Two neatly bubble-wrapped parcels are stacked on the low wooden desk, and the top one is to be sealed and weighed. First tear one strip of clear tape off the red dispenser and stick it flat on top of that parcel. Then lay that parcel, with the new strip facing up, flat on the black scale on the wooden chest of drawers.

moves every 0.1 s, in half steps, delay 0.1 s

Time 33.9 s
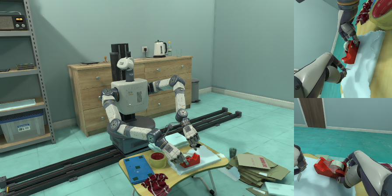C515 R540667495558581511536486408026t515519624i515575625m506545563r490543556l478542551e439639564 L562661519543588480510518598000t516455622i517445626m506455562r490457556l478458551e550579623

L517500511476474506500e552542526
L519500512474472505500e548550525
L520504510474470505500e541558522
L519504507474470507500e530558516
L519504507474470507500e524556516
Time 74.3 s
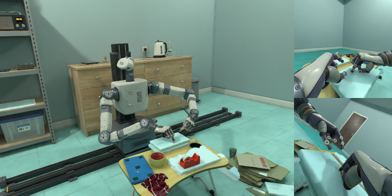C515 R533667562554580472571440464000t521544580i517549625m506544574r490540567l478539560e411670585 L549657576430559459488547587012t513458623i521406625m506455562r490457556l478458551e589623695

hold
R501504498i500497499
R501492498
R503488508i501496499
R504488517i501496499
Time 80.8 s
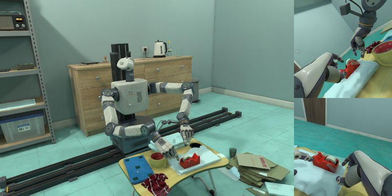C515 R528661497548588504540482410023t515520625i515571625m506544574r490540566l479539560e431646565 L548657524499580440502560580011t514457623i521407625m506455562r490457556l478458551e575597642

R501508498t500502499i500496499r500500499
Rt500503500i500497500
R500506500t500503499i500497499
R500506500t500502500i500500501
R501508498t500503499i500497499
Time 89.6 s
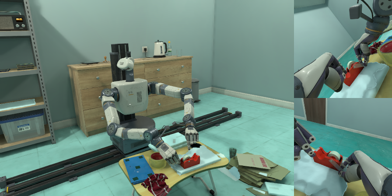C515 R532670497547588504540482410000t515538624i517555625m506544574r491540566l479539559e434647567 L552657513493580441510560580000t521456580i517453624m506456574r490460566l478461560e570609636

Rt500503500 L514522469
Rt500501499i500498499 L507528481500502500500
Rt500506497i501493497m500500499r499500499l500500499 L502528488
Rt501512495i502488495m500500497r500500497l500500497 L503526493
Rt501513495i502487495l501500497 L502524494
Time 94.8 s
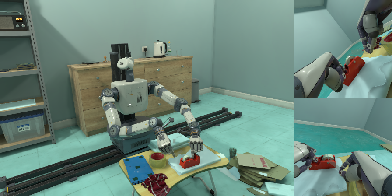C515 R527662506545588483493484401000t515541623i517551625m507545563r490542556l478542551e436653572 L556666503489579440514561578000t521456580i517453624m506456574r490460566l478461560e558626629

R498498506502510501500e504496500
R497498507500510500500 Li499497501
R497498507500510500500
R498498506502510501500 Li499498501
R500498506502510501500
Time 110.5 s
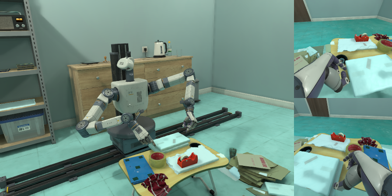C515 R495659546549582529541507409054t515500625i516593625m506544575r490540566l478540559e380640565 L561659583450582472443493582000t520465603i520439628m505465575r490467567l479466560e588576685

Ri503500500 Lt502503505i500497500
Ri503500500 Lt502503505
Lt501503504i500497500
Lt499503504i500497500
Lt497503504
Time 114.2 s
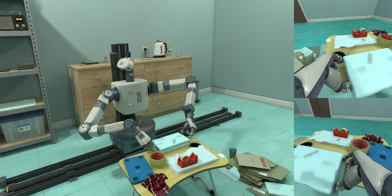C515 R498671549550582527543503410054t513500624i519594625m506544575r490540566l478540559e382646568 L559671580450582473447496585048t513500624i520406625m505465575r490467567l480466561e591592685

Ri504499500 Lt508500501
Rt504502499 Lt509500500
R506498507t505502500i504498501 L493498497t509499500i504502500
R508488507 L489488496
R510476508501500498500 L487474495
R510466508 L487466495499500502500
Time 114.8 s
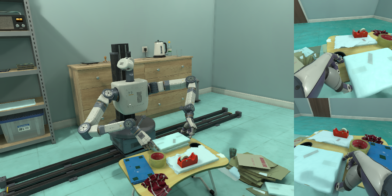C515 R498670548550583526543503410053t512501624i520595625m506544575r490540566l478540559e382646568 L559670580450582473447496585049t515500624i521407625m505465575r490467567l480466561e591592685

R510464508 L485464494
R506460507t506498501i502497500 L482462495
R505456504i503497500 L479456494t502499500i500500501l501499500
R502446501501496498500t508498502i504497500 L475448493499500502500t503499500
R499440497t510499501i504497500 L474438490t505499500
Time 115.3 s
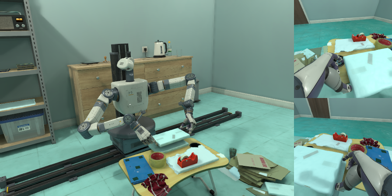C515 R498661548550583526542503409054t510500624i519593625m506544575r490540566l478540559e383643566 L558660580451582472446496584048t512499624i519406625m505465575r490467567l480466560e590587686

R495432496501494498500t511500501i504497501 L474432490499498502500t511500500i504501500l501500500
R495428496t511501500 L474428490t514501501i504500500
R495426496501494498500 L471426491499498502500t515501501i504498499
R495428496 L471424491
R495430496503494499500 L471428491499498502500
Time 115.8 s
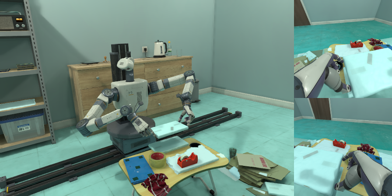C515 R495645545549583527544503410054t512500624i520593625m506544575r490540566l478540559e383636562 L554645579451582471444496583048t511499624i519406625m505465575r491467567l480466560e589580688

R497434497 L473434492
R496444499501496496500 L475442493499498502500
R499454502 L478452491
R501464503501496498500 L479462492
R505472504 L483474494
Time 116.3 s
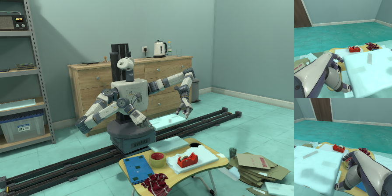C515 R492631543549582528546503411054t512499624i520593625m506544575r490540566l478540559e383630559 L551630577452582471443496582049t512499624i520405625m505465575r491467567l480466560e587574689

R508484507 L485484494
hold
L489496496
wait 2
R509498510 L489496496
R509490510e504492500 L489490496e498484493
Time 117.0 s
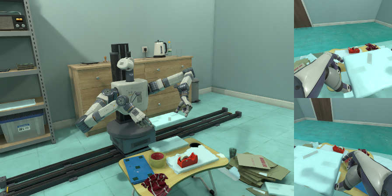C515 R492627542548583529547503412054t512499624i520593625m506544575r490540566l478540559e384628558 L550627577452582471443496582049t512499624i519405625m505465575r491467567l480466560e587573689

R509478510e504480500 L489478496e498472493
R509466510e504468500 L489466496e498460493
R509460510e506462500 L489458496e498456495
R511450511e508456497 L489448496e498452495
R511446511e510456497 L491446496e497452497
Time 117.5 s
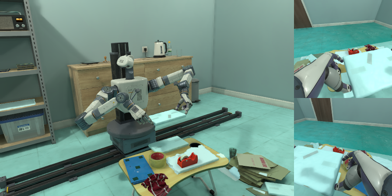C515 R491621542548583529547503412054t512499624i520593625m506544575r490540566l478540559e384622558 L550621577451582471443496582049t512499624i519405625m505465575r491467567l480466560e587566689

R509452510e508458497 L491450496e500454496
R509456510e507460498 L489454496e498454495
R510460508e504462500 L489458496e498456493
R509456510e506460500 L489456496e498454493
R509454510e506458500 L489454496e500452494
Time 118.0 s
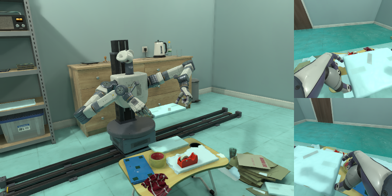C515 R492610542549583529547503412054t512499624i520593625m506544575r490540566l478540559e384611558 L550610577452582471443496582049t512499624i519405625m505465575r491467567l480466560e586556689

R509452510e504456500 L489452496e498450495
R509456510e505458498 L489454496e498452495
R509460510e507462498 L489458496e498456495
R509460510e506464500 L489458496e500458496
R509456510e507460498 L489456496497498501500e500454496
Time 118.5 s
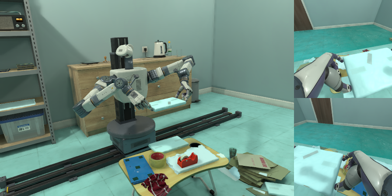C515 R491598542548583529547503412054t512499624i520593625m506544575r490540566l478540559e384600558 L550598577451582471443495582049t512500624i519405625m505465575r491467567l480466560e586545689

R509458510e506460500 L489458496e500454496
R509456510e504458500 L489456496e498452493
R511456511e506458500 L491454496499500502500e498452493
R511452511e507456498 L491450496e498450495
R509456510e507458498 L489452496e498452493
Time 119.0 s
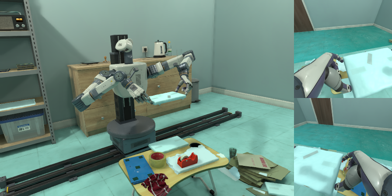C515 R491587542549583529547503412054t512499624i520593625m506544575r490540566l478540559e384589558 L550587577452582470442496582049t512500624i519405625m505465575r491467567l480466560e586534689

R509456510e504458500 L489454496e498454493
R509456510e504458500 L489456496e498454493
R509456510e506458500 L489456496e498452493
R509462510e504460501 L489460496e499452491
R509472510e501468503 L489470496e499460491
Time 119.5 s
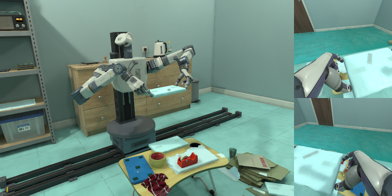C515 R492576542549583529547503412054t512499624i520593625m506544575r490540566l478540559e384578558 L550576577452582470442496582049t512500624i519405625m505465575r491467567l480466560e586522689

R509484510e504482501 L491484496e498476493
hold
hold
hold
R509498510 L489496496
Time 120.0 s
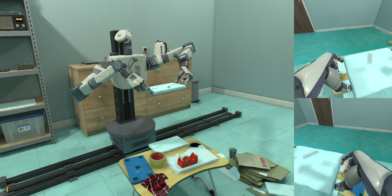C515 R491572542549583529547503412054t512499624i520593625m506544575r490540566l478540559e384573558 L550572577452582470442496582049t512500624i520405625m505465575r491467567l480466560e587517689

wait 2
R509494510 L489492496
R509486510e507488498 L489484496e498484493
R512474509e507476498 L491472496e498470493
R511462511e506464500 L491462496e498458493
R509454510e507458498 L489452496e498452493
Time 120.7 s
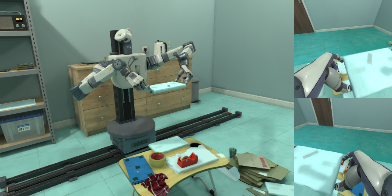C515 R492570542549583529547503412054t512499624i520593625m506544575r490540566l478540559e384570558 L550570577452582470442496582049t512500624i519405625m505465575r491467567l480466560e587515689

R509446510e508454497 L489444496e498450495
R509442510e510454495 L489442496e498450495
R509448510e510456497 L491446496e498452495
R509454510e507458498 L489452496e498454493
R509460510e504460500 L489456496e498454493
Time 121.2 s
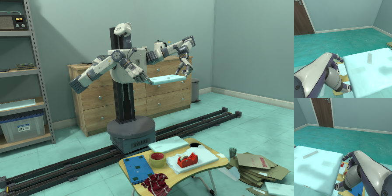C515 R492558542549583529547503412054t512499624i520593625m506544575r490540566l478540559e384559558 L550558577452582470442496582049t512500624i519405625m505465575r491467567l480466560e586503689

R509456510e504458500 L489456496e498454493
R509454510e507458498 L491454496e498452493
R509454510e507458498 L491454496e498452493
R509454510e507458498 L489452496e498452493
R509458510e504460500 L489456496e498454493
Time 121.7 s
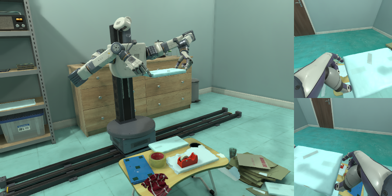C515 R492546542549583529547503412054t512499624i520593625m506544575r490540566l478540559e384548558 L550546577452582470442496582049t512500624i520405625m505465575r491467567l480466560e586492689

R509456510e505458498 L489454496e498454493
R509458510e507460498 L489456496e498454493
R509456510e507460498 L489454496e498454493
R509458510e506460500 L489458496e498454493
R509456510e506458500 L491456496e498452493
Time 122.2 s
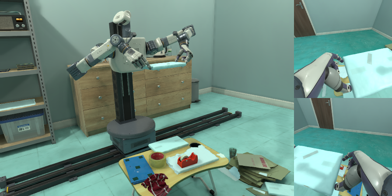C515 R491536542549583529547503412054t512499624i520593625m506544575r490540566l478540559e384537558 L550536577452582470442496582049t512500624i519405625m505465575r491467567l480466560e586482689

R509454510e507456498 L491452496e498450493
R509454510e507456498 L491452496e498452493
R509454510e507456498 L489452496e498452493
R509456510e504458500 L489454496e498452493
R509460510e504460500 L489458496e498454493
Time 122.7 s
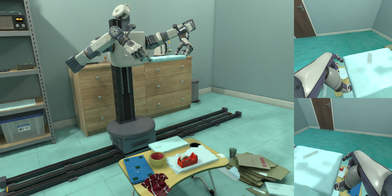C515 R492524542549583529547503412054t512499624i520593625m506544575r490540566l478540559e384526558 L550524577452582470442496582049t512500624i520405625m505465575r491467567l480466560e586470689

R509470510e501466503 L489468496e499458491
R509482510e504478501 L489480496e499472491
hold
hold
hold
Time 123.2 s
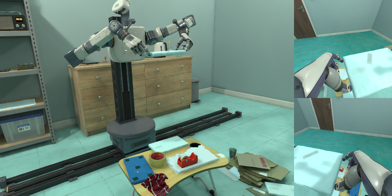C515 R491518542549583529547503412054t512499624i520593625m506544575r490540566l478540559e384518558 L550517577452582470442496582049t512500624i519405625m505465575r491467567l480466560e587463689

hold
hold
B500500499
B500500496
B500500492
B500500488
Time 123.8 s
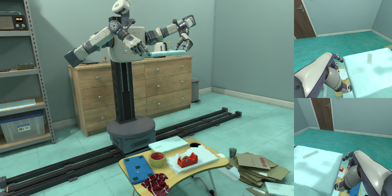C515 R491518542549583529546503411054t512499624i520593625m506544575r490540566l478540559e383518558 L549517577452582470443496582049t512500624i519405625m505465575r491467567l480466560e587463688

B500500484
B500500480
B500500476
B500500472
B500500468
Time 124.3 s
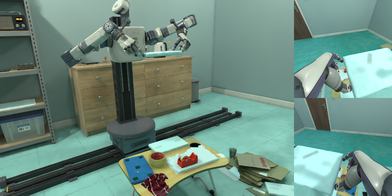C515 R483518540550583526542503409054t512499624i520593625m506544575r490540566l478540559e376518563 L544517571450582473447496585049t512500624i519405625m505465575r491467567l480466560e587463680

B500500464
B500500461
B500500458
B500500454
R512498507 B500500451
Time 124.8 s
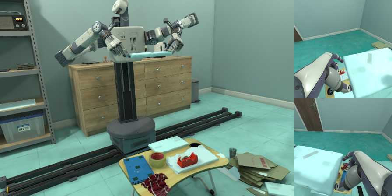C515 R463518536553583518528503404054t512499624i520593625m506544575r490540566l478540559e361518574 L527517559447582481460496592049t512500624i519405625m505465575r491467567l480466560e586463661

B500500447
B500500444
Rt510501500i503501500 B500500441
R512500507t511502500i504501500 L489498500 B500500438
Rt512503500 B500500435
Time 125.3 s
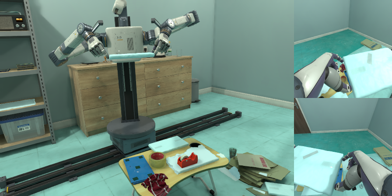C515 R438517536556583509511503401054t511499624i520593625m506544575r490540566l478540559e342518593 L505517547444582490476496597049t512500624i519405625m505465575r491467567l480466560e580463635

Rt514504500 B500500432
B500500429
Rt514503501i504498500 B500500428
B500500426
B500500423
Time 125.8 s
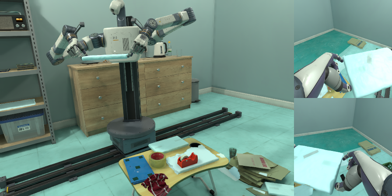C515 R403518543556583495487503401053t512502624i520596625m506544575r490540566l478540559e324518623 L471517537443582504501496600049t512499625i520404624m505465575r491467567l480466560e565463603

B500500420
B500500418
B500500418
B500500415
B500500415
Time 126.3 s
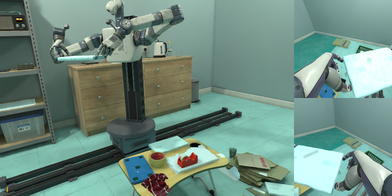C515 R367518562553582479459503409053t512501624i521595625m506544575r490540566l478540559e313518661 L430517537447582520530496595049t512499625i520404624m505465575r491467567l480466560e538463573

B500500412
B500500412
B500500411
B500500411
B500500409
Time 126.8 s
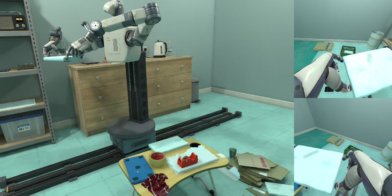C515 R332518597542582463430503429053t512501624i521595625m506544575r490540566l478540559e315518705 L383517552457582537561496579049t512499625i520404624m505465575r491467567l480466560e501463551

B500500408
B500500409
B500500409
B500500408
B500500409
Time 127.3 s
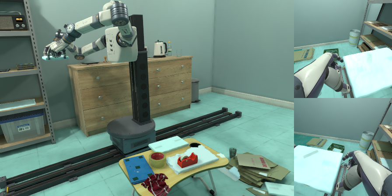C515 R311518640528582451410503456053t512501624i521595625m506544575r490540566l478540559e331518748 L345517581472582549583496555049t512499625i520404624m505465575r491467567l480466560e456463541

B500500409
B500500411
B500500412
B500500414
B500500413
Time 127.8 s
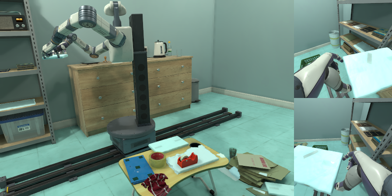C515 R306518687510582444401503487053t512501624i521595625m506544575r490540566l478540559e360518782 L319517620489582556597496525049t512499625i520404624m505465575r491467567l480466560e411463546

B500500414
B500500417
B500500419
B500500420
B500500423
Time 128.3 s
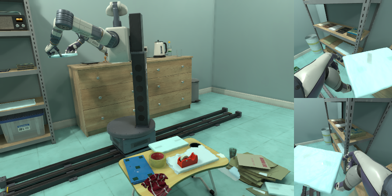C515 R316518731492582444402503518053t512501624i521595625m506544575r490540566l478540559e396518805 L307517663507582556600496494049t512499625i520404624m505465575r491467567l480466560e372463565

B500500424
B500500427
B500500430
B500500432
B500500434
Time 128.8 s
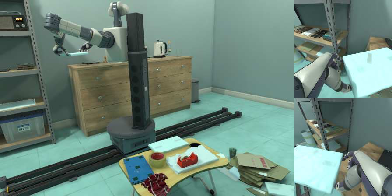C515 R335517765478582448410503544053t512501624i521595625m506544575r490540566l478540559e432518814 L308517702522582552594496467049t512499625i520404624m505465575r491467567l480466560e344463590

B500500438
B500500441
B500500444
B500500447
B500500450
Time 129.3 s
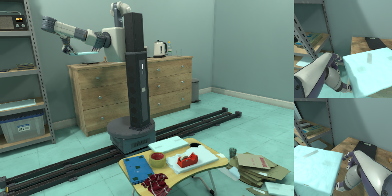C515 R358517788466582455423503563053t512501624i521595625m506544575r490540566l478540559e464518815 L317517734533582546585496447049t512499625i520404624m505465575r491467567l480466560e326463616

B500500453
B500500457
B500500460
B500500464
B500500468
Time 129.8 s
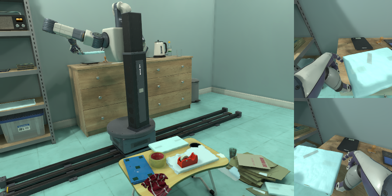C515 R378517802459582461434503575053t512501624i521595625m506544575r490540566l478540559e486518810 L328517755540582540574496433049t512499625i520404624m505465575r491467567l480466560e318463637

B500500472
B500500475
B500500478
B500500483
B500500487
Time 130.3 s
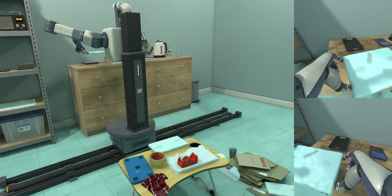C515 R390517809456582465442503582053t512501624i521595625m506544575r490540566l478540559e499518806 L337517767544582536567496426049t512499625i520404624m505465575r491467567l480466560e314463651

B500500491
B500500495
hold
hold
R500500500500500500500 L500500500500500500500 B500500499
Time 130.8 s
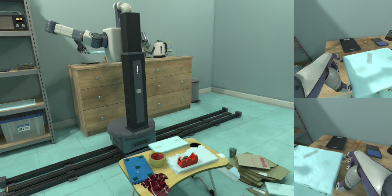C515 R394517810455583466445503583053t512501624i521595625m506544575r490540566l478540559e503518804 L339517770545582534565496424049t512499625i520404624m505465575r491467567l480466560e314463655

B500500490
B500500473
Rt507496500i497500500 Lt499500499i499504501 B500500456
Rt507493500 Li499503501 B500500500
Rt507491499 Lt500498499
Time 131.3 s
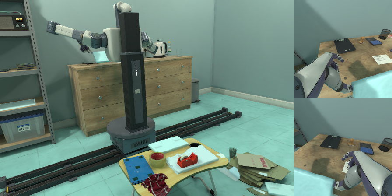C515 R406518815452583470451503587053t516500625i522593625m506544575r490540566l478540559e512518800 L347517778548583530558496419050t513501624i522406625m505465575r491467567l480466560e312463664

Lt504497500
Rt505501500 Lt509497501
Rt503506500 Lt508499501
Lt501501501
Rt500503500 Lt497502500
